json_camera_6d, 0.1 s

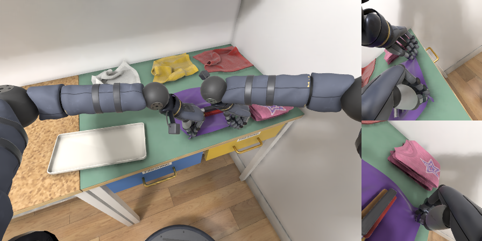R 188 0 653, 2 63 78, 95 -27 19, 0, tips 14 40 125, 19 51 126, 3 48 126, -13 47 122, -28 49 109. L 42 42 621, 3 63 78, -95 27 -19, 0, tips 13 -41 125, 23 -50 125, 2 -49 126, -13 -47 122, -27 -49 109. Base. Head 5 52. Camera 1345, 0 -62 -79
{"right": {"position": [0.188, 0.000, 0.653], "rotation": [-0.326, -0.730, 0.600, 0.945, -0.268, 0.186], "gripper": 0.000, "thumb": [0.014, 0.040, 0.125], "index": [0.019, 0.051, 0.126], "middle": [0.003, 0.048, 0.126], "ring": [-0.013, 0.047, 0.122], "little": [-0.028, 0.049, 0.109]}, "left": {"position": [0.042, 0.042, 0.621], "rotation": [0.325, 0.729, -0.602, -0.945, 0.268, -0.186], "gripper": 0.000, "thumb": [0.013, -0.041, 0.125], "index": [0.023, -0.050, 0.125], "middle": [0.002, -0.049, 0.126], "ring": [-0.013, -0.047, 0.122], "little": [-0.027, -0.049, 0.109]}, "base": [0.000, 0.000, 0.000], "head": [0.086, 0.906]}

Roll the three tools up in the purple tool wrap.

{"right": {"position": [0.186, -0.009, 0.649], "rotation": [-0.326, -0.720, 0.612, 0.945, -0.268, 0.187], "gripper": 0.000, "thumb": [0.019, 0.071, 0.110], "index": [0.020, 0.033, 0.118], "middle": [0.005, 0.039, 0.121], "ring": [-0.013, 0.047, 0.122], "little": [-0.028, 0.050, 0.109]}, "left": {"position": [0.040, 0.032, 0.616], "rotation": [0.324, 0.717, -0.617, -0.945, 0.269, -0.184], "gripper": 0.000, "thumb": [0.019, -0.071, 0.110], "index": [0.019, -0.032, 0.118], "middle": [0.004, -0.040, 0.121], "ring": [-0.013, -0.048, 0.122], "little": [-0.027, -0.050, 0.109]}, "base": [0.000, 0.000, 0.001], "head": [0.085, 0.906]}
